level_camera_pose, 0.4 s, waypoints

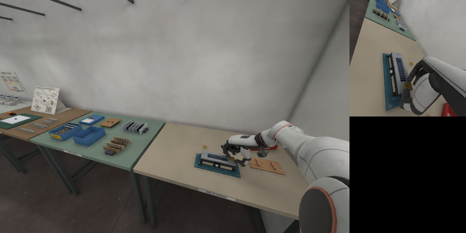R 325 512 479, -1 100 5, -57 -4 82, 15, tips 24 40 154, 24 92 157, 9 62 105, -14 57 94, -30 56 84. Base. Camera 576, 0 45 89, 100 0 0
R581628370499600505443496582015t500500500i500500500m500500500r500500500l500500500 B500500500

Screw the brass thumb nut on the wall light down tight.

R581628370496600501402496520015t500499500
